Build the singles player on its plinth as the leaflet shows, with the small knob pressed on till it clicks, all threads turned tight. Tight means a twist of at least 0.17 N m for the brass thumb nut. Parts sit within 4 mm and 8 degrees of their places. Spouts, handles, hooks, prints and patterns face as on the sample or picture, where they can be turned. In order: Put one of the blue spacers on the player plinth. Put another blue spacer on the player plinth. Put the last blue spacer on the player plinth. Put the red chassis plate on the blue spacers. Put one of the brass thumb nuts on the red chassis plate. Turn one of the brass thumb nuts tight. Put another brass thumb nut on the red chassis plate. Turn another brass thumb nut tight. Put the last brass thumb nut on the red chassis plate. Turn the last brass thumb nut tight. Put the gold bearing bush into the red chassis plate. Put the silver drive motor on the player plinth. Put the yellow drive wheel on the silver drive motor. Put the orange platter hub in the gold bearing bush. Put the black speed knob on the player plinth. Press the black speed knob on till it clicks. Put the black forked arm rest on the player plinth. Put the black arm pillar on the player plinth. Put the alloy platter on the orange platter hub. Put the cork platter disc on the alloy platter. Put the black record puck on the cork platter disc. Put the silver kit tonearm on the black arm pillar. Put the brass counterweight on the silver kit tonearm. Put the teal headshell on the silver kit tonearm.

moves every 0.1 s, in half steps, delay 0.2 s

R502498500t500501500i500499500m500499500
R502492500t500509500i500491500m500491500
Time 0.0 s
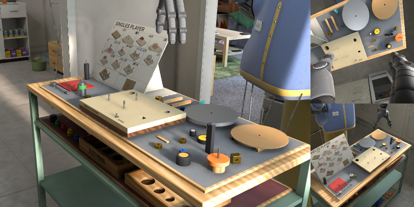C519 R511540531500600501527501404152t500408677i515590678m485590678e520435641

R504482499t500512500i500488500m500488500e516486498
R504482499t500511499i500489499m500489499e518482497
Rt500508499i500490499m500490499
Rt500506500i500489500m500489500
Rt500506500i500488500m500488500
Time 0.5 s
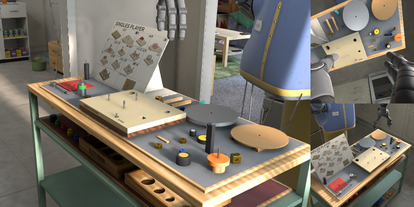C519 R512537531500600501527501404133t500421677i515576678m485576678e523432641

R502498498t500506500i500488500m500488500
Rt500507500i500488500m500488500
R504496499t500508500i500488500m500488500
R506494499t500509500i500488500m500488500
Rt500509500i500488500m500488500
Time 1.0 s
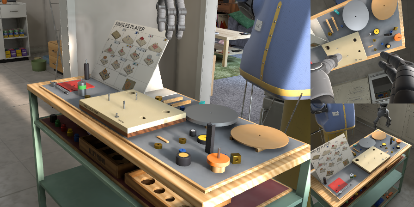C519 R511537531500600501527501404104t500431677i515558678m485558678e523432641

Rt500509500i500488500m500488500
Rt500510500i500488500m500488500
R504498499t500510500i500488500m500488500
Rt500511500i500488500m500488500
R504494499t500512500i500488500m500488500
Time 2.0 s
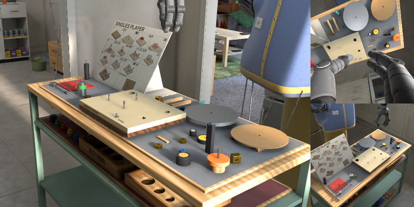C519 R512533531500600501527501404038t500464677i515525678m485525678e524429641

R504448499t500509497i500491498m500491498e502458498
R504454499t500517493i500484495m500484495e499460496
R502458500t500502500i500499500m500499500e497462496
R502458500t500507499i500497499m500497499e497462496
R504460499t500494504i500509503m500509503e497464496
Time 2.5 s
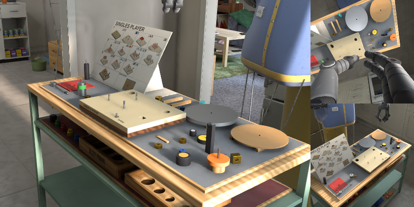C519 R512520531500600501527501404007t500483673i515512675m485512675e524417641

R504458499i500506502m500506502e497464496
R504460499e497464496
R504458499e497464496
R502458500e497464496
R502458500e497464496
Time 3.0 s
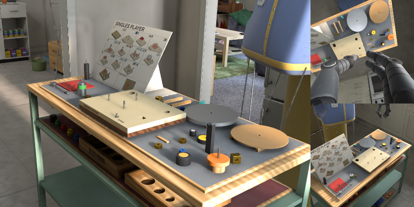C519 R512509531500600501527501404020t500478677i515520678m485520678e524406641

R504458499e497462496
R504458499e497462496
R504456499e497462496
R504458499e497462496
R502462500e495464497
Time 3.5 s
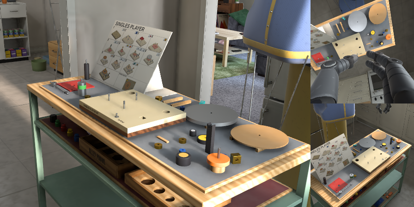C519 R512498531500600501527501404021t500478677i515521678m485521678e524394641

R502470500e493470495
R502482498e493484495
hold
hold
R504496499
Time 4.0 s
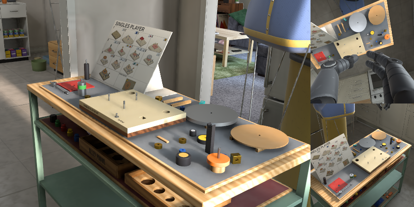C519 R512490531500600501527501404021t500478677i515521678m485521678e523385641

hold
hold
B499500502
B496501512
B490502528
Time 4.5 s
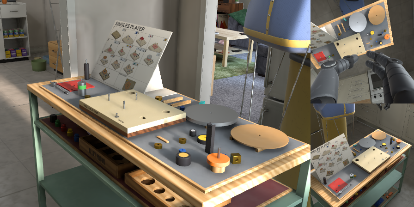C519 R512490531500600501527501404021t500478677i515521678m485521678e523385641

B484502543
B480502556
B478503564
B476503568
B476503567
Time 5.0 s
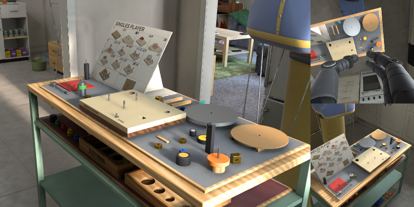C519 R537490513500600501541501409021t500478677i515521678m485521678e530385627

B477503564
B480502554
B485502542
B490502527
B496501511
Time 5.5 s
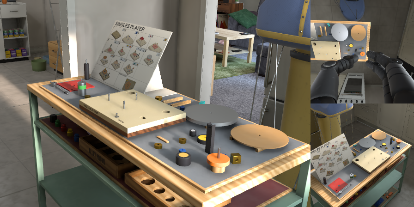C519 R580490493499600501561501420021t500478677i515521678m485521678e548385602

hold
hold
hold
hold
hold
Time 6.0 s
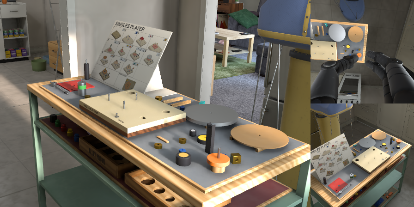C519 R585491491500600501563501422021t500478677i515521678m485521678e552385597

hold
hold
R500498500500498500500
R494494499500490500500i500501500m500501500
R486490498500480500500
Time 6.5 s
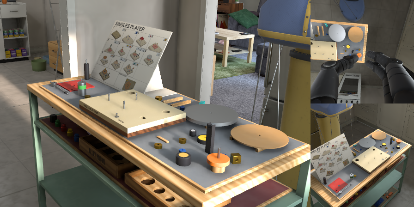C519 R586490491500600501563501423021t500478677i515521678m485521678e552385597

R477494495500472500500
R471504494500466500500
R469510495500464500500
R469512495500464500500
R469512495498464500500e504496499
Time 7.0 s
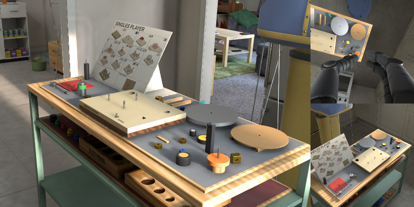C519 R580490490500600501578501437022t500478677i515522678m485522678e553384598

R469512495498462500500e506496499
R471510494500462500500
R471512494500464502500
R469512495498464502500
R471514494498464500500
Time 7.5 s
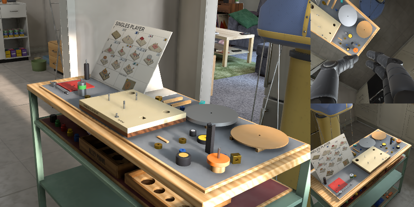C519 R569494489500600501596500471022t500478677i515522678m485522678e554383599

R469514495500464500500
R469516495500464500500
R470518492498464500500
R471524494498464502500
R471534494500464502500
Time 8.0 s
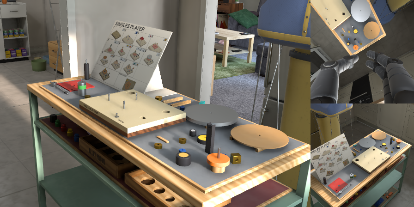C519 R560499487500600501600499506022t500478677i515522678m485522678e554383598

R471544494500466500500e499516480
R475558494500472500500
R483570497498480500500
R492588499498488500500
R498598500
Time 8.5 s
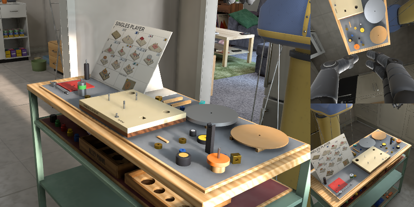C519 R552512485500600502593499536022t500478677i515522678m485522678e553386595

R502604500
R504604501e458574466
R504606501e458580466
R504604501e467576467
R502602500e465584467
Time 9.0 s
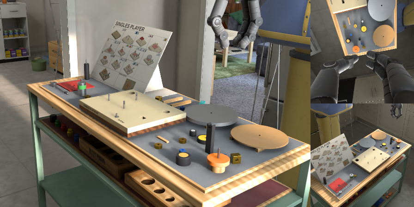C519 R551540485500600501592499539022t500478677i515522678m485522678e544401588

R502604500e459596468
R502606502e467592469
R502606502e469594472
R504606501500500502500e468604475
R502604500e478596475
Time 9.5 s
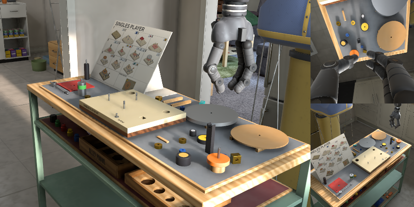C519 R551569485500600501592499539022t500478677i515522678m485522678e534423580

R502604500e481598479
R504602501e477604485
R502592502
R502576500
R502550500
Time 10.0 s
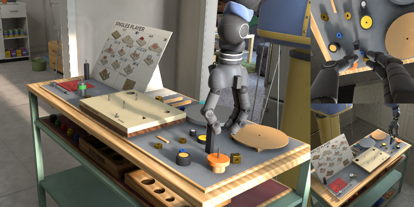C519 R551598485500600502592499539022t500478677i515522678m485522678e527449575

R504530501e492542499
R502510502
hold
hold
hold
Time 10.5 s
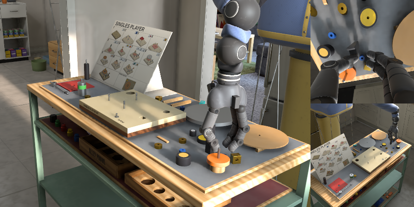C519 R551609485500600501592499539022t500478677i515522678m485522678e526461573

hold
R502512500
R500524500
R502524500
R502518500
hold
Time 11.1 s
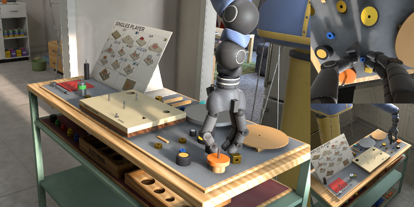C519 R551612485500600501592500539022t500478677i515522678m485522678e526463573

R502500502
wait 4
Rt500499500
R502500500
hold
hold
Rt500505500i500495500m500495500
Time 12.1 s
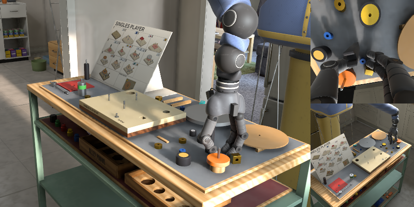C519 R551614485500600501592500539022t500477676i515522678m485522678e526465572

hold
Ri500494500m500494500
Rt500505500i500494500m500494500
Rt500506500i500494500m500494500
R504500501i500494500m500494500
Rt500501499i500494500m500500499
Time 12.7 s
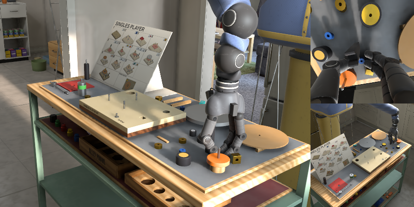C519 R550614485500600501592500539011t500481677i515514678m485515679e526465572

Rt500504498i500499499m500497498
Rt500507497i500498498m500494497
Rt500508497
hold
hold
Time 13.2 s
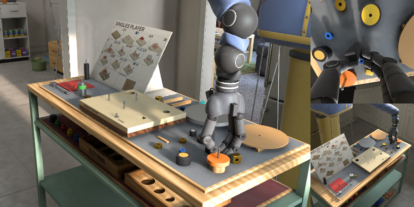C519 R550614485500600501592500539007t500483677i515509677m485514678e526465572

Rt500506498
hold
R504492501
R504478499
R502450500
R502422502
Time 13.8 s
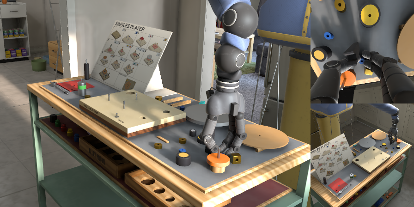C519 R551613485500600501592500539005t500484676i515508677m485515678e526465572

R500402502e498438514
R502394502500500500500e502428516
R486408514
R458438541
R434468559
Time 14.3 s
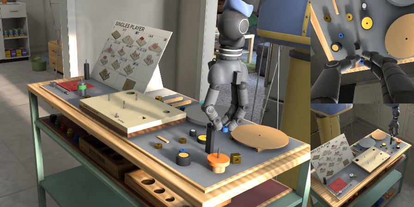C519 R550590486499600500592500539005t500484676i515508677m485515678e525450577

R424490568e451486560
R422502571e451492562
R422504573e451498562
R426504570e453498564
R426504572e454504566
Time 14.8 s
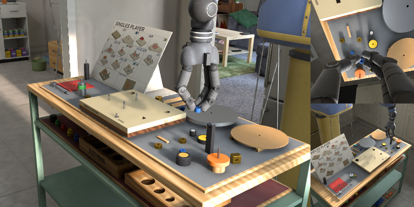C519 R531585503500600500592500539005t500484676i515508677m485515678e513441593

R424504572e445524575
R420504573e445530577
R422506571e454524572
R424504570e455532576
R426502570e458530579
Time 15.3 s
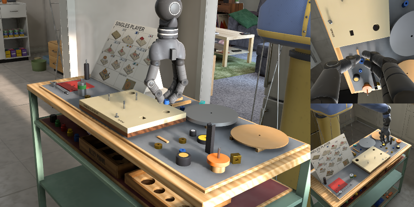C519 R509587523500600500592500539005t500484676i515508677m485515678e498443614

R422504573e468516570
R424504570e469524572
R424504570e467534578
R429510568e476528564
R442514556e483520549
